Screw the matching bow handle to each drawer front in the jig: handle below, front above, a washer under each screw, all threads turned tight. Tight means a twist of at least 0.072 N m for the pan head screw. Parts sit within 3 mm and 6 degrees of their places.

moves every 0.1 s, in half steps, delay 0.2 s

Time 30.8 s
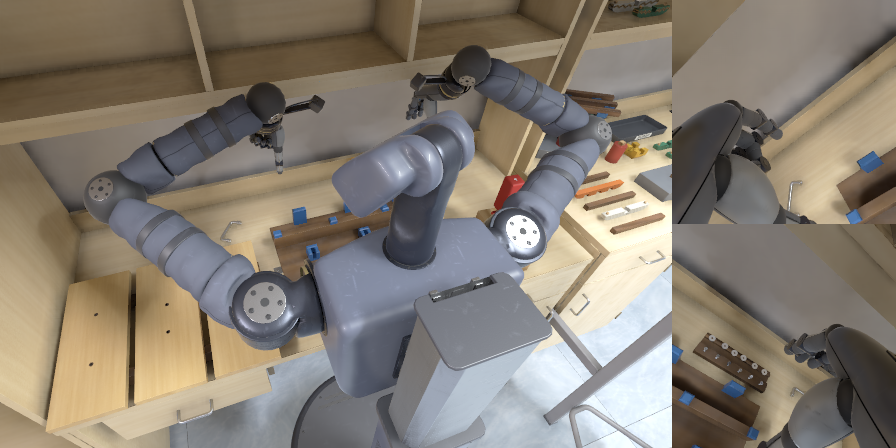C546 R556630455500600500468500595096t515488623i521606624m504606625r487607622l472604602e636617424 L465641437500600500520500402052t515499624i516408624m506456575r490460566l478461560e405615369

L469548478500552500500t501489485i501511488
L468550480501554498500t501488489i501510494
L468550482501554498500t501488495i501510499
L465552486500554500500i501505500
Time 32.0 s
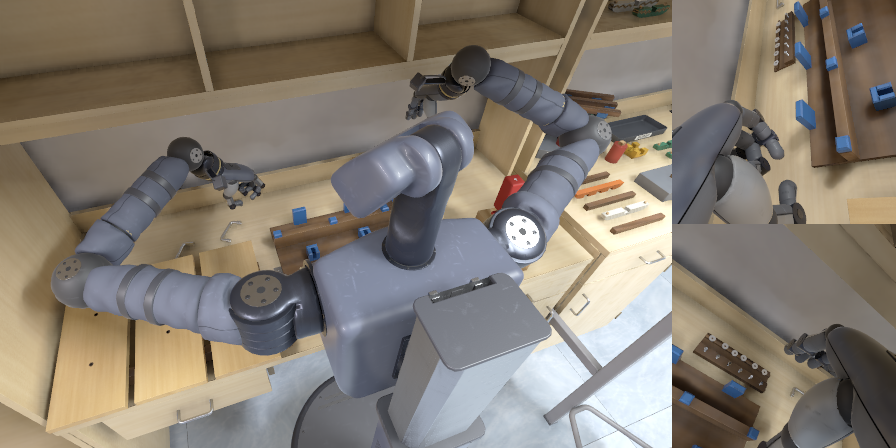C546 R555630455500600500468500595096t515488623i521606624m504606625r487607622l472604602e636617424 L444673431500600500421501439012t517473606i518435607m506457574r490460566l479461560e394637346

L451570534501554502500i499496502m500500501r500500501
L449572539502554501500l500500501
L448574541500556500500
L448572541499554502500
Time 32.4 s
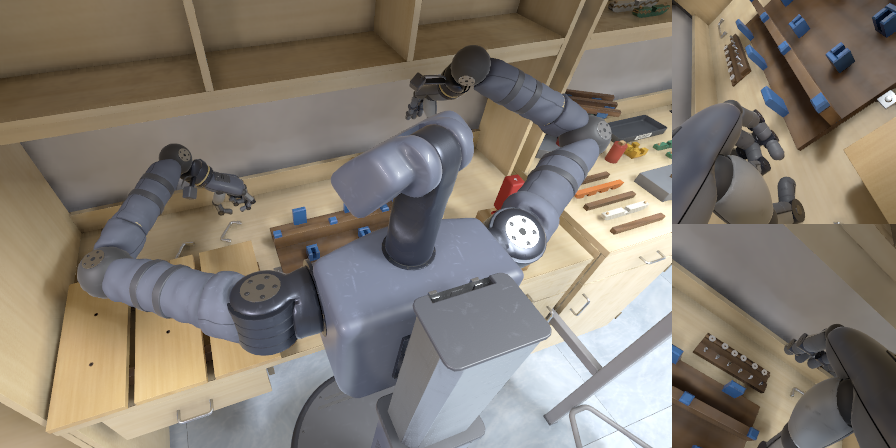C546 R555630455500600500468500595096t515488623i521606624m504606625r487607622l472604602e636617424 L434688437500600500403500474010t517471606i518435608m506457574r490460566l479460560e397644355

L451566538501548502500e552510586
L460554530501540502500
L470540525501532502500
L481524515501520502500
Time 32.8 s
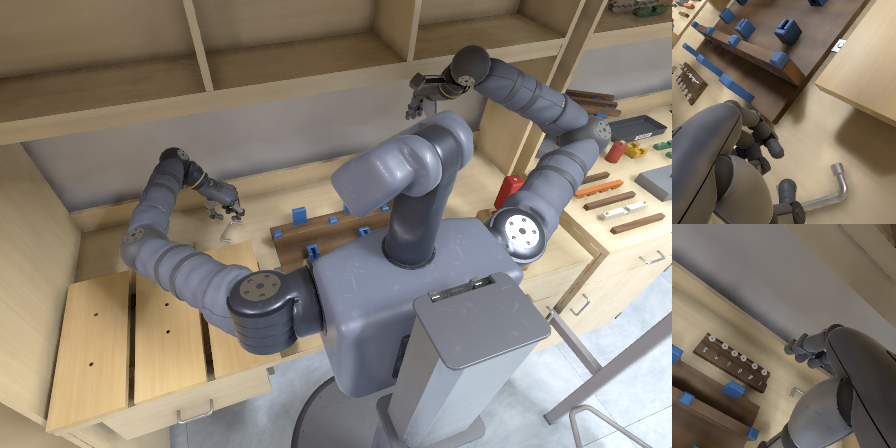C546 R555630455500600500468500595096t515488623i521606624m504606625r487607622l472604602e636617424 L423702445501600500401501511011t517472606i517434608m506457575r490460566l479461560e407649373

L492510506
hold
hold
L498502499
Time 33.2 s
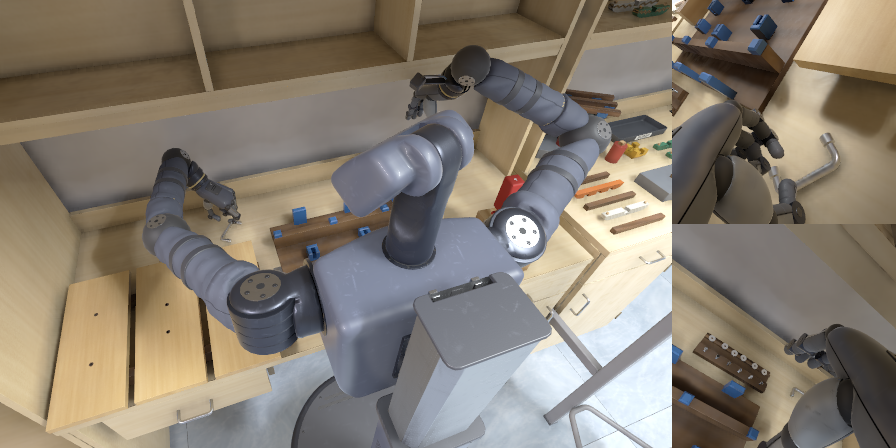C546 R555630455500600500468500595096t515488623i521606624m504606625r487607622l472604602e636617424 L420707448501600500403501523011t517472606i517434608m506457575r490460566l479461560e414650382

L496520501500502500500
L496538499
L498542499499502502500
L498534499
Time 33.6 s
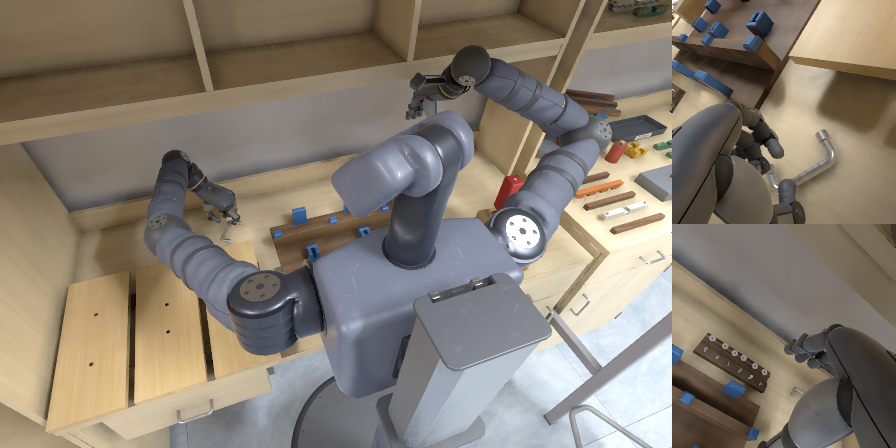C546 R555630455500600500468500595096t515488623i521606624m504606625r487607622l472604602e636617424 L420711448500600500403500524011t517472606i517434608m506457575r490460566l479461560e415652383

L498528499
L498524499500502500500
L500514500
hold
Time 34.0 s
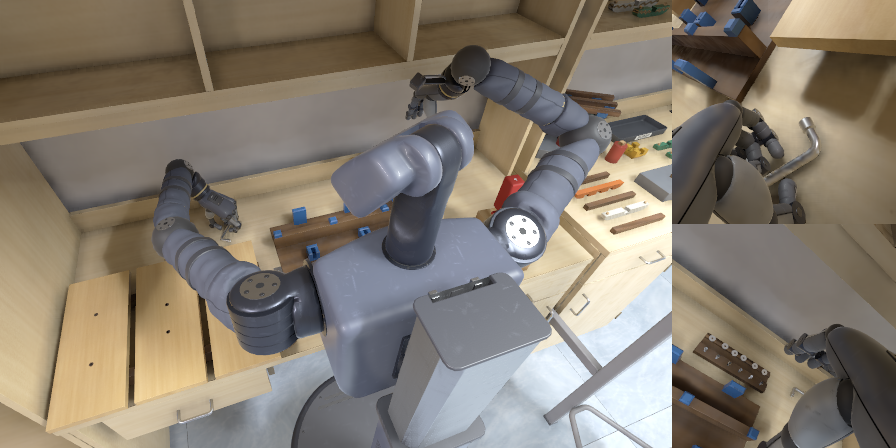C546 R555630455500600500468500595096t515488623i521606624m504606625r487607622l472604602e636617424 L419717448500600500403500524011t517472606i517434608m506457575r490460566l479461560e417654384

hold
Lt500496500i500504500
Lt500495500
Li500505500
Li500504500
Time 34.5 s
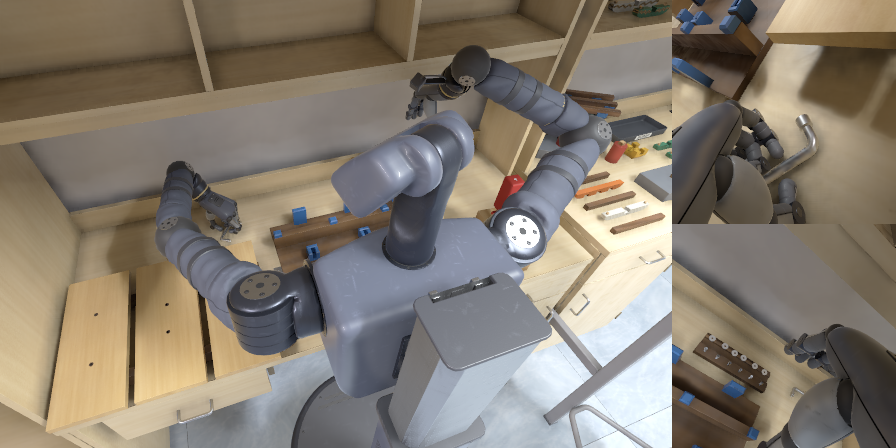C546 R555630455500600500468500595096t515488623i521606624m504606625r487607622l472604602e636617424 L419718448500600500403500525010t517471606i518435607m506457575r490460566l479461560e418655385

Li500504501
Lt500498500i500504500
Lt500497500i500504500
Li501505500
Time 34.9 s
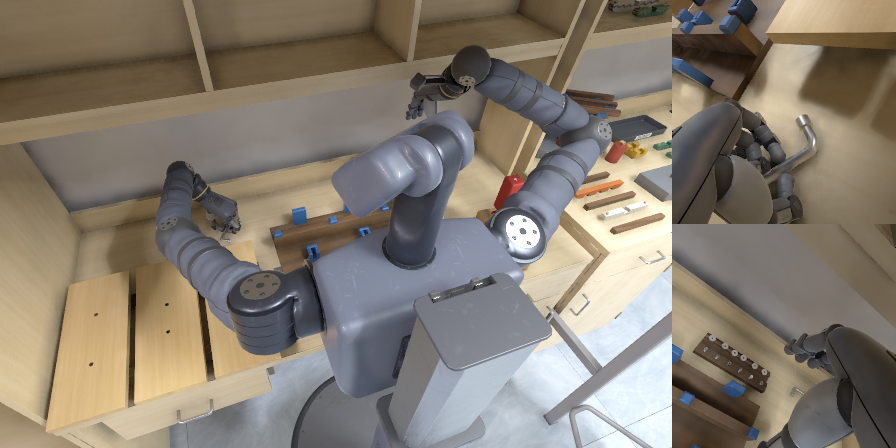C546 R555630455500600500468500595096t515488623i521606624m504606625r487607622l472604602e636617424 L419718448500600500403500525003t517467606i518440607m506457575r490460566l479461560e418655385

Lt500501500i500500501
Lt501498498i501503498m500500499r500500499l500500499
Lt501493496i501506496m500500497r500500497l500500497
L500502500t502490494i502509494l501500497
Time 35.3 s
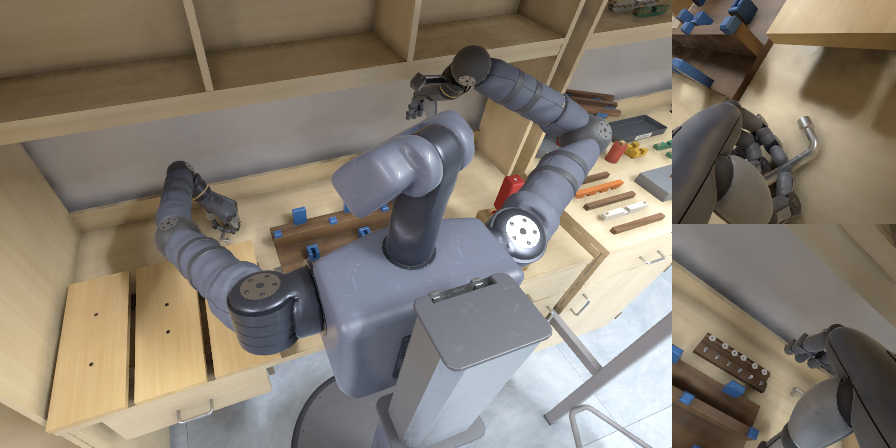C546 R556630455500600500468500595096t515488623i521606624m504606625r487607622l472604602e636617424 L419718448500600500403500525001t517466607i519443608m506457575r490460566l479461560e418655385

Li501508496m500500497r500500497
Lt501491496i501509496m500500497r500500497l501499498
Lm500500497l501500498
Lm500500497r500500497l500500498
